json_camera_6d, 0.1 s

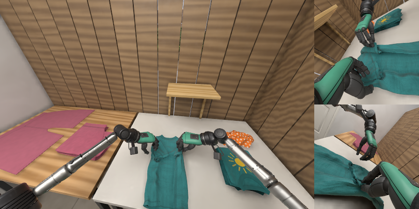R 130 252 586, -36 75 56, -89 -46 5, 0, tips 15 37 125, 21 50 126, 6 50 126, -13 47 122, -28 49 109. L -32 254 581, 12 85 52, -88 34 -34, 30, tips 15 -25 125, 21 -69 125, 4 -69 125, -13 -70 122, -28 -72 109. Base. Camera 1392, -1 -86 -50
{"right": {"position": [0.130, 0.252, 0.586], "rotation": [-0.297, 0.478, -0.827, -0.886, -0.460, 0.052], "gripper": 0.000, "thumb": [0.015, 0.037, 0.125], "index": [0.021, 0.050, 0.126], "middle": [0.006, 0.050, 0.126], "ring": [-0.013, 0.047, 0.122], "little": [-0.028, 0.049, 0.109]}, "left": {"position": [-0.032, 0.254, 0.581], "rotation": [0.466, 0.415, -0.781, -0.876, 0.337, -0.344], "gripper": 0.030, "thumb": [0.015, -0.025, 0.125], "index": [0.021, -0.069, 0.125], "middle": [0.004, -0.069, 0.125], "ring": [-0.013, -0.070, 0.122], "little": [-0.028, -0.072, 0.109]}, "base": [0.000, 0.000, 0.000]}

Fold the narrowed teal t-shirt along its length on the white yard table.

{"right": {"position": [0.130, 0.251, 0.586], "rotation": [-0.297, 0.478, -0.827, -0.886, -0.460, 0.052], "gripper": 0.000, "thumb": [0.021, 0.079, 0.103], "index": [0.018, 0.026, 0.114], "middle": [0.005, 0.038, 0.119], "ring": [-0.013, 0.048, 0.122], "little": [-0.027, 0.049, 0.109]}, "left": {"position": [-0.018, 0.269, 0.557], "rotation": [0.404, 0.430, -0.807, -0.907, 0.305, -0.291], "gripper": 0.030, "thumb": [0.015, -0.024, 0.125], "index": [0.021, -0.069, 0.125], "middle": [0.004, -0.069, 0.125], "ring": [-0.013, -0.070, 0.122], "little": [-0.028, -0.072, 0.109]}, "base": [0.000, 0.000, 0.000]}
